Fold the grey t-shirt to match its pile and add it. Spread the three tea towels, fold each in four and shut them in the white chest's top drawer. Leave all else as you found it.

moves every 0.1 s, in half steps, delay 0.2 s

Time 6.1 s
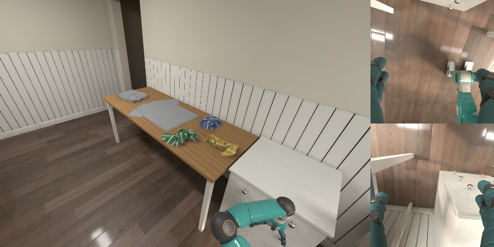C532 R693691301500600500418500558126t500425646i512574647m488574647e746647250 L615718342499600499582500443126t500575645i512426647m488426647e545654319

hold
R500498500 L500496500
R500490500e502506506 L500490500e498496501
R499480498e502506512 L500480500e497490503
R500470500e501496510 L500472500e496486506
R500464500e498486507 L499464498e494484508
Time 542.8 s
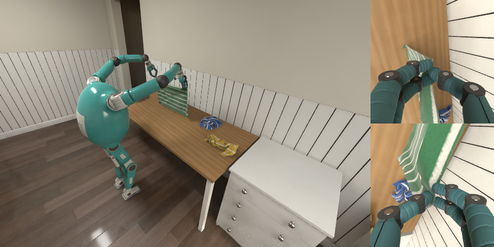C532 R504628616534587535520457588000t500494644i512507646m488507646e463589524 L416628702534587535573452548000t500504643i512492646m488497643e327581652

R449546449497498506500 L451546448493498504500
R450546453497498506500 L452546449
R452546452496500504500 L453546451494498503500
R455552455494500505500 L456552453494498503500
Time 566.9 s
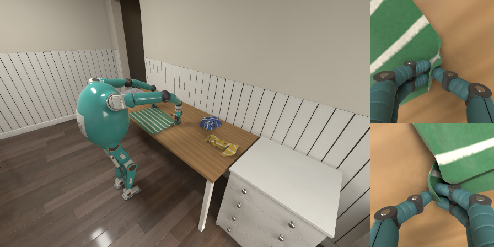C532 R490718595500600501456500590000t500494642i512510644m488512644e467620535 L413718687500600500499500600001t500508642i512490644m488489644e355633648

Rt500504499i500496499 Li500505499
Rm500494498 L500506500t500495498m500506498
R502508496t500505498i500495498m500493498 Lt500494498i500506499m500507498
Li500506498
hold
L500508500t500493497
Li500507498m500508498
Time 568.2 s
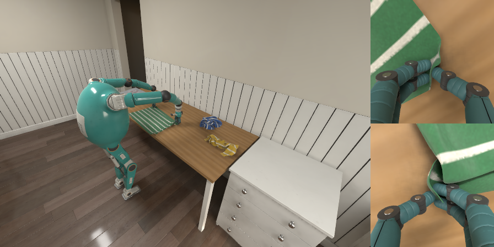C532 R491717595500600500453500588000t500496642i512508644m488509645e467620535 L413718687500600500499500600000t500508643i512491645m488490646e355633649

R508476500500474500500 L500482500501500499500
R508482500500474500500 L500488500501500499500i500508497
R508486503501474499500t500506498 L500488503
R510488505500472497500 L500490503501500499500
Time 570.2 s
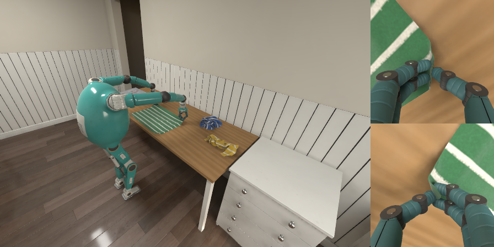C532 R505709605508599508401507513000t500497643i512509646m488506646e464624540 L415711693509599509498492600000t500508644i512491646m488490646e351626652

R512522510503486494500 L508512512506500497500
R511520509502488496500 L507510510
R508516506500490497500 L504510510501498499500
R506510503500494497500 L501508507501498499500
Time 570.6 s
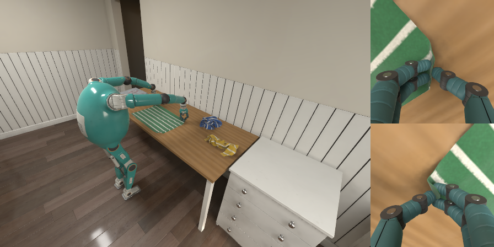C532 R507713607510599511401510503000t500497643i512509646m488506645e463628542 L417713695511599511498489599000t500508644i512491646m488489646e352628651

hold
Li500508497
hold
R501502499
hold
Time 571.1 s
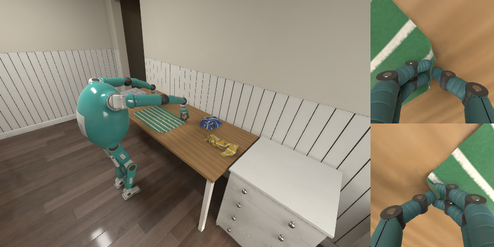C532 R508714608511599512401511499000t500497643i512509646m488506645e462631543 L418715696512599512497488599000t500508644i512491646m488489646e353630650

R501494499 L499494501500502500500
R499484499499500501500 L500484500499502501500
R496472498497498503500 L499472499498502504500
R494466497494498503500 L496464496497504506500
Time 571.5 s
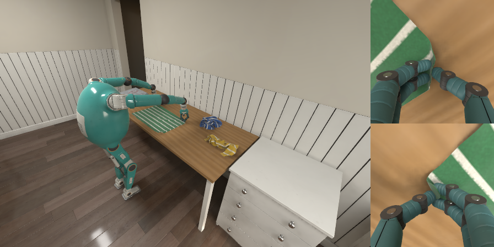C532 R508713608511599511401511499000t500497643i512509646m488506645e462630543 L418713696512599511498489599000t500508644i512491646m488489646e353629650

R492460494493498504500e501468501 L493458493494506505500
R489456494494496505500e503466497 L492458488494506505500
R488456490496494504500e509464486 L489458488497506506500
R483458485499492501500 L488456487500510503500
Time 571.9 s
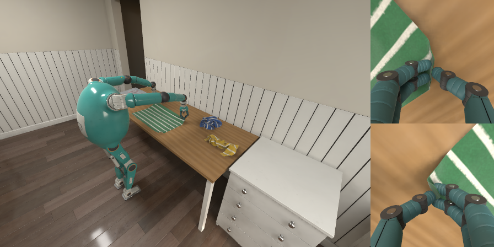C532 R506705607508599508400508496000t500497643i512508646m488506645e463624543 L417705694508599508502492600000t500508644i512491646m488490646e352624651

R482462481499490499500 L482460481501512501500
R479464478499488499500 L478462477501512501500
R475464477500486500500 L477464475500512500500
R474468475501486499500 L477468475501514499500
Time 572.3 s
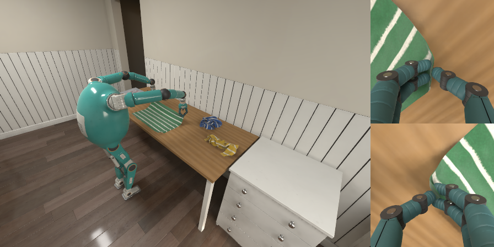C532 R502696604508599507401508488000t500497643i512508646m488506645e466615535 L413696690507599508510491599000t500508644i512491646m488490646e345613655

R474472472500486497500 L475472474503516500500
R473472471500486497500e507462461 L473472471503516500500
R471474472500484497500e504464461 L470474471503518500500
R470476471500482497500e504468461 L468476469503518500500
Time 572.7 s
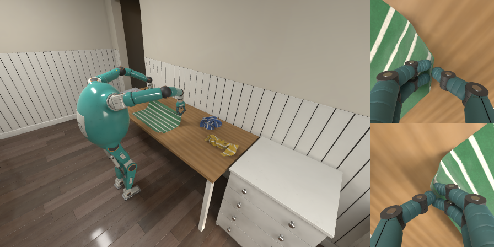C532 R497690598509599509403511478000t500497643i512508646m488506645e469607525 L407690685509599509521489597000t500508644i512491646m488490646e336604658

R470482468499482499500 L468482469501518501500
R470486468499484499500 L471484469504518502500
R468486469500484497500 L470486468504518502500
R467488468500482497500 L468490467503518500500
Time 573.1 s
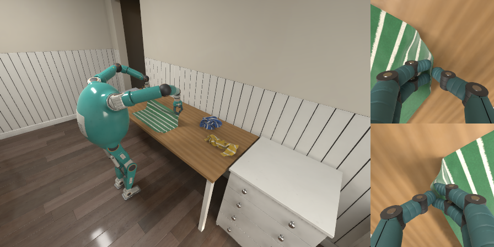C532 R491686592510599510406512467000t500497643i512508646m488506645e469602519 L401686679510599510533488594000t500508644i512490646m488490646e330598659

R466490466499480496500 L467492468503520500500e468474498
R466492466499482496500 L466492466504520502500e469474496
R467496465500482497500 L468494467504520502500
R467500465500482497500 L466500466504520502500
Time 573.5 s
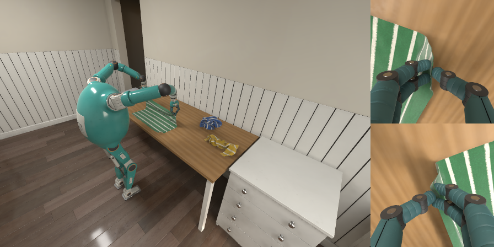C532 R483683584512599511413516453000t500497643i512508646m488506645e469597508 L394683671511599512547484587000t500508644i512490646m488491646e320591658

R467500468499482496500 L467500468504520502500
R467502468499482496500e495486474 L466502466504518502500
R467508465499480496500e495490474 L466508466504518502500
R467508465499482496500 L467508468504520502500
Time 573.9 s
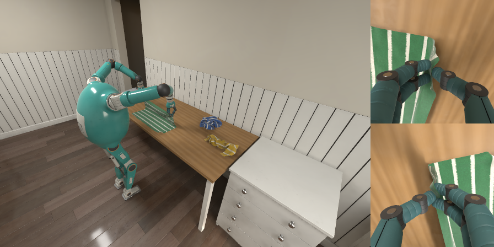C532 R476683578513598513420518443000t500497643i512508646m488505645e469596502 L387683664512598513559482579000t500508644i512490646m488491646e315589658

R468510467499482496500 L468508467504520502500
R468512467497482497500 L468512467504518502500
R467514468497482497500 L468516469504518502500
R468518469499484496500 L468518469504518502500
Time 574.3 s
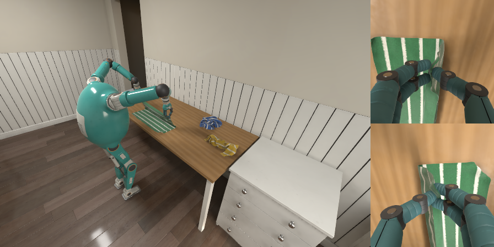C532 R468685570514598514430520431000t500498643i512508646m488505645e468595494 L380685656514598515571480568000t500508644i512490646m488491646e309588658

R471522469500484497500 L468522469504518502500t500491496i500508497m500507497e492500500
R471524469500484497500 L471524469504518502500
R473526471499484496500 L473526471504516502500
R474528475499486496500 L474528475504514502500i500503499m500507497
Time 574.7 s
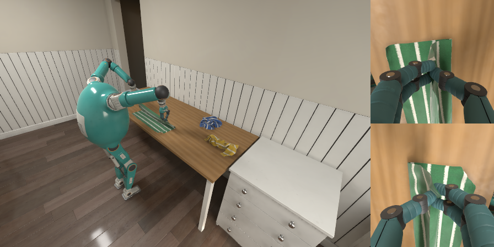C532 R462690563515598515440521423000t500497643i512508646m488505645e468596489 L373689650515598516579478557000t500505643i512497644m488493645e306588659

R474530475497486497500 L474532475503514503500
R475534477499488499500 L477534475501514501500
R479538478500488497500 L479538478503512500500t500492497
R482540481500490497500 L484540483504510502500e514522509
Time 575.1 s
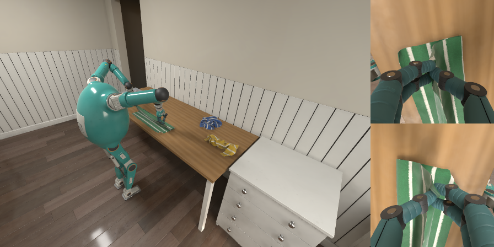C532 R456696557516597516449522417000t500497643i512508646m488505645e468599488 L367696644516597516585478547000t500505643i512497644m488493645e306592660

R485540484500492497500 L485542484504510502500m500508497e518524508
R488542487499494499500 L486544488501508501500i500504498e514528509
R490542490499494499500 L489542491500504500500t500492496e511532509
R495540494 L493540496500504500500e513532507
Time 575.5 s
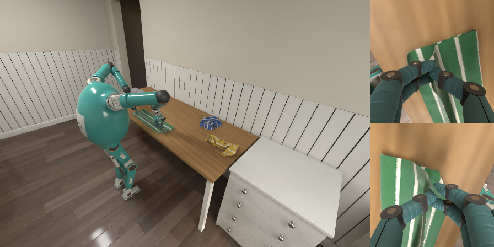C532 R453705554517597517455523414000t500498643i512508646m488505645e470604489 L364705640517597517589478541000t500505643i512497644m488492646e309598662

R496532496501496499500 L497532497
R499526496 L497526497500502500500
R499516499 L499516499
R500506500 Li500504499
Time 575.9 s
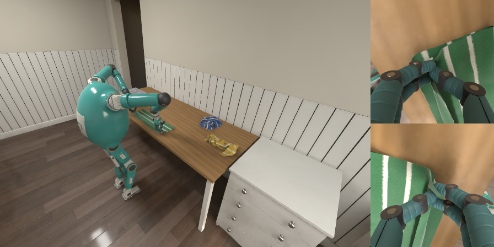C532 R452712553517597518458523413000t500498643i512508646m488505645e471609491 L363712639517597517589478539000t500504643i512497644m488492646e311604663

L500502500
hold
Lm500509497
hold
hold
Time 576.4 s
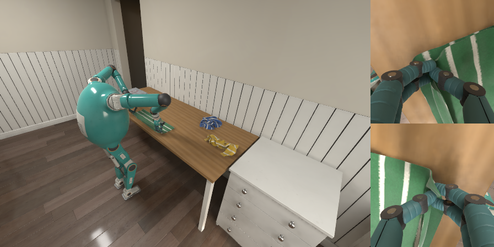C532 R452713553517597518457523413000t500498643i512508646m488505645e471609491 L363713639517597517589478539000t500505644i512497644m488492646e311604663

L499498499i500504498
R500498500 Lt500491496
L500498500503500500500
hold
L500500500500500500500m500510496
hold
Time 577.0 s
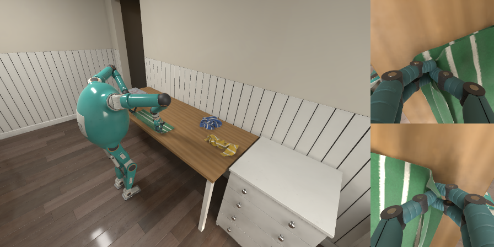C532 R452713553517597518457523413000t500498643i512508646m488505645e471609491 L363713639517597518589477538000t500504644i512497644m488492646e311604663

hold
hold
R501502499504500493500 L499502501506500495500
R501504499512500486500 L499504501513500488500
R500504497515500483500 L499506499516500485500
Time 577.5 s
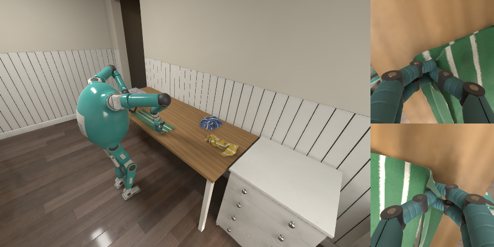C532 R452713553517597518457523413000t500498643i512508646m488505645e471609491 L363713639517597518589477538000t500505644i512497644m488492646e311604663

R499504499515498483500 L499506499516500485500
R499504499515498486500 L499506501515500486500e477544505
R500504497515500486500 L500504503515500486500
R499502499510500490500 L499502501
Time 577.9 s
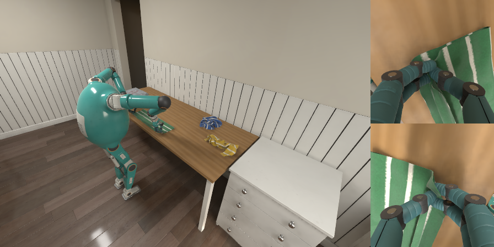C532 R452714552528592528462538416000t500498643i512508646m488505645e471615488 L363714639528592529586463535000t500504644i512498644m488492646e307613665

L500502500503500497500
hold
hold
hold
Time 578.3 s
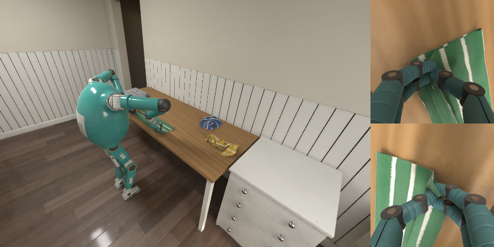C532 R452714552533588534464545418000t500498643i512508646m488505645e471617487 L363714640532589533584457533000t500505644i512498644m488492646e306616665

R501500499499500501500 L497500500
R500500497t500504498i500493497m500497499 L496500498499500501500t500495497i500501499m500507497
R499500496497500503500t500496501i500499499m500503501 L496500498497500503500t500502500i500495501m500501499
R497500494t500491502i500503500m500506502 L496500498497500503500t500507501i500491502m500496500
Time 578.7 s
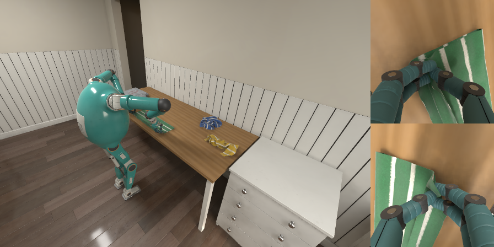C532 R452714552532589533464544418000t500497643i512508646m488505645e471616487 L363714640532589533584457533000t500505644i512497644m488492646e305616665

R499498496497502503500t500486502i500508500m500511501 L496500498497500503500t500512502i500488503m500492501
R497500494496502504500t500490502i500505501m500507501 L496500496497500503500t500509502i500493502m500494501
R497500497496500504500t500491501i500508501m500508501 L496498496497500503500t500509501i500492501m500492501
R497500494t500496500i500504500 L496498498497500503500t500504500i500496500m500496500
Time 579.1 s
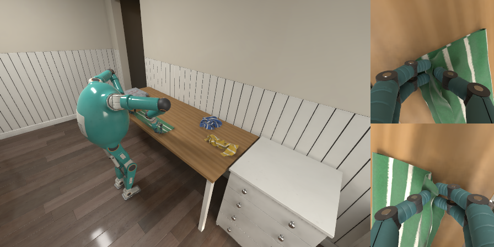C532 R451714551530590531462541417011t500485645i512513646m488513646e471615487 L362714639530590531585460534010t500515645i512487647m488487647e305615665

R497498494497500503500t500494500i500507500m500507500 L496500498496500504500t500506500i500493500m500494500
R496500496496500504500t500497500i500503500m500503500e501488507 L494500497t500502500i500496500m500497500
R497500497496500504500t500494500i500506500m500506500 L494500497497500503500t500506500i500493500m500494500
R499500496t500497500i500504500m500504500 L496500498497500503500t500503500i500496500m500496500
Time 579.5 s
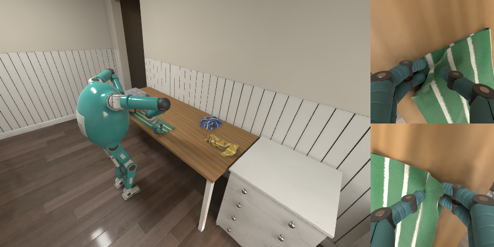C532 R451714550528592528461538416023t500479646i512519647m488519647e471614487 L361714638528592529586463535023t500521646i512481647m488481647e305614665

R499500496497500503500t500496500i500505500m500505500 L497500500497500503500t500505500i500495500m500495500
L499500499
Rt500498500 L499500499
hold
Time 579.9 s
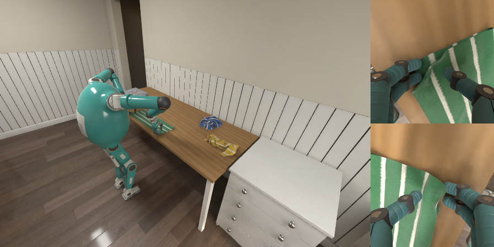C532 R450714549526593526461535415031t500475646i512524647m488524647e471613487 L360714638526593527587465536031t500525646i512476647m488476647e304613665

hold
R497500494496500504500 L496500498496500504500
R495502491493500510500 L490502495491500508500
R493502487490500512500 L487502493487500512500
R492504483485500514500 L483504491484500515500
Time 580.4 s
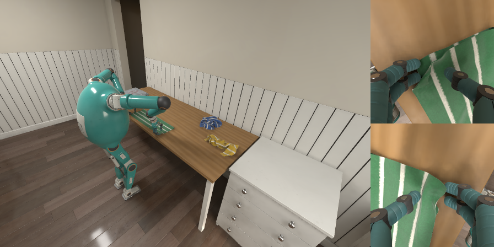C532 R450714548524594524460532414034t500474646i512525647m488525647e471612487 L359714638524594525587467536034t500526646i512475647m488475647e304612665

R491502479483500516500 L480502491481500518500e507470496
R489502477482500519500 L476500492481500518500e506470495
R489500474485500517500 L475498491484500515500
R488496473487500512500 L471498489485500514500e484490498
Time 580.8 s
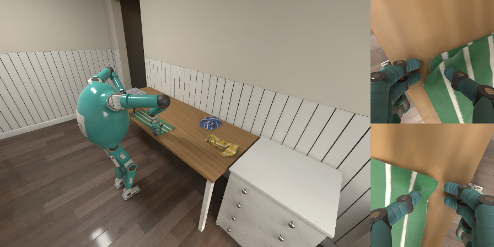C532 R448715545515598515458520412034t500474646i512525647m488525647e471609487 L355715636515598515590481539034t500526646i512475647m488475647e305608664

R492494474488500511500 L472494494488500511500e476496498
R499492482490502510500 L477492499491498508500e476496498
R505490487493506507500 L484488504494496505500e480490497
R507486490496508504500 L491486508497494503500e482488495
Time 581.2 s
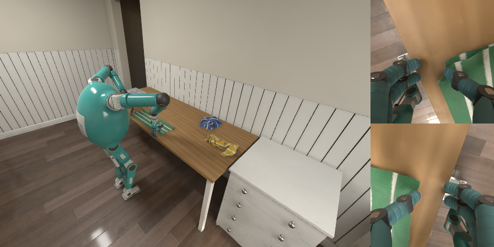C532 R446714539505600505456507410034t500474646i512525647m488525647e470606486 L349714634505600504591494540034t500526646i512475647m488475647e302605664

R510480493499508501500 L493480510499492501500
R510476496499508501500 L494476511499492501500
R511472498499508501500 L495472513497494503500
R514470500499508501500 L500468514499494501500
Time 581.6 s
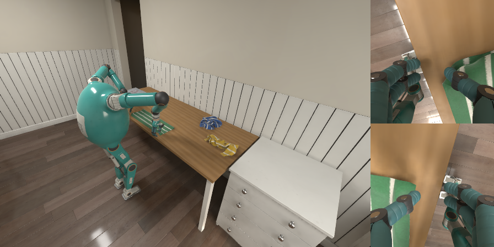C532 R447710536502600502451502413034t500474646i512525647m488525647e468603482 L346710635502600501589498545034t500526646i512475647m488475647e296602662

R514468503499508501500 L502468514499494501500
R514470506499506501500 L502472511499494501500
R514476506499504501500 L505476511499494501500
R511482506500504500500 L503482509
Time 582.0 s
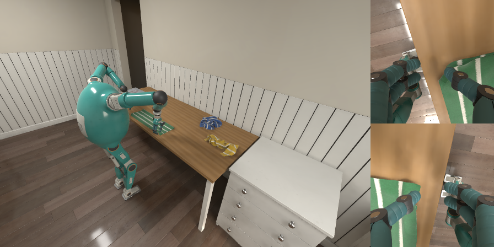C532 R450704537500600500446501416034t500474646i512525647m488525647e466599478 L346704638500600500587500549034t500526646i512475647m488475647e292598660

R506490503500502500500 L503490506
L501496501
hold
hold
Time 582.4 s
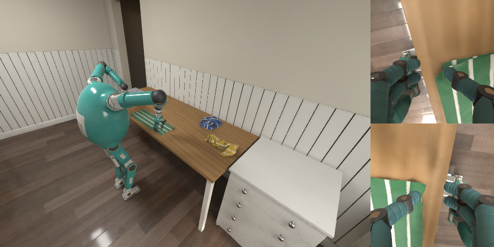C532 R452700538500600500444500417034t500474646i512525647m488525647e465599477 L347700640500600500586500551034t500526646i512475647m488475647e290597660

R503496503500508500500 L501498504500506500500
R505490506500516500500 L504494507500512500500
R508482509500526500500 L507490513500520500500
R512478510500532500500 L507486516500526500500
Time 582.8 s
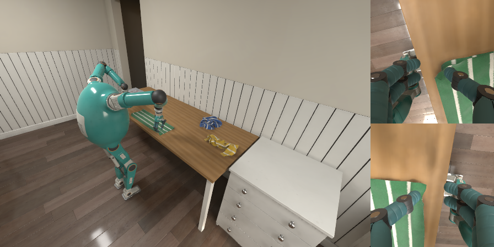C532 R453699538500600500439500421034t500474646i512525647m488525647e465598477 L347700641500600499588500547034t500526646i512475647m488475647e290596660

R514478512500536500500 L507486516500530500500e502484496
R512478513500536500500 L508486517501530499500e502486496
R512478513500534500500 L508486517503530500500
R512476513500534500500e497486503 L507484516501528501500
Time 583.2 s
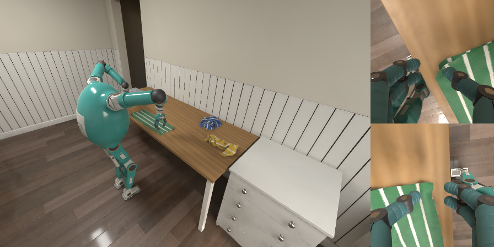C532 R455695541500600500421500439034t500474646i512525647m488525647e465597477 L349697644500600500596500528034t500526646i512475647m488475647e290594659

R508482509500526500500 L505488511500522500500
R505488506500518500500 L505492509500514500500
R503496503 L503498506500506500500
R501498501500502500500
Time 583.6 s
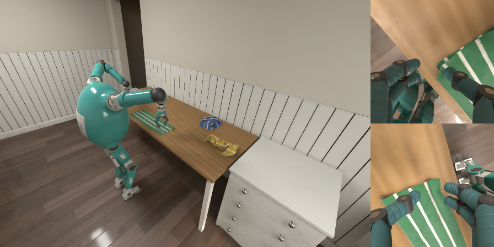C532 R457691543500600500410500456034t500474646i512525647m488525647e464595477 L350694647500600500599500511034t500526646i512475647m488475647e290593659

R500500500
hold
hold
B500496500
B500490499
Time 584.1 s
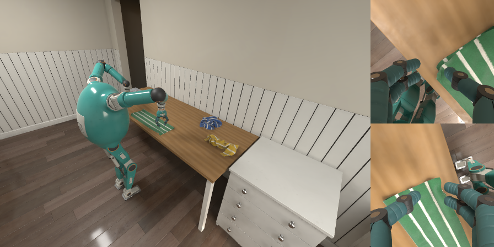C532 R457690543500600500410500457034t500474646i512525647m488525647e464595477 L350694647500600500599500511034t500526646i512475647m488475647e290593659

B500483499
B500477498
B500472498
B500468498
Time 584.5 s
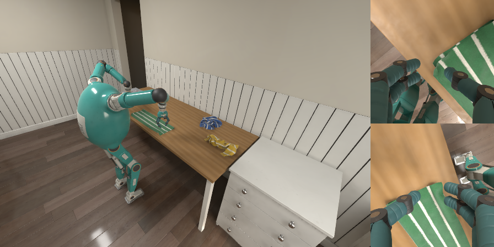C532 R462690538500600500410500457034t500474646i512525647m488525647e469595472 L355694643500600500599500510034t500526646i512475647m488475647e295593654

B499466498
B499466497
B500468497
R500500500 B500471498
